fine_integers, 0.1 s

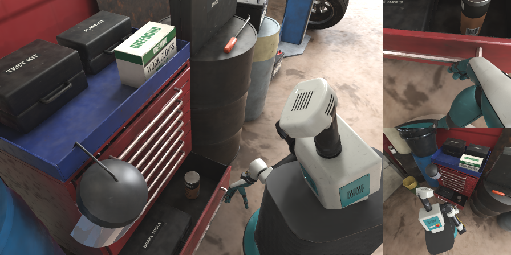R 250 -256 319, 23 61 -76, 56 -72 -41, 96, tips 15 -12 123, 21 106 124, 3 101 126, -13 107 122, -28 104 102. Camera 673 418 1610, -20 -68 -70, -96 29 -1
24987,-25567,31895,-24263,-6577,-5444,9600,1498,-1196,12270,2102,10611,12401,275,10091,12615,-1254,10671,12175,-2773,10426,10164

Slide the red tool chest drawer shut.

28692,-28956,31560,-24854,-7151,-5723,9600,1510,-1288,12274,2091,10569,12461,524,11045,12370,-1245,10586,12178,-2776,10428,10162
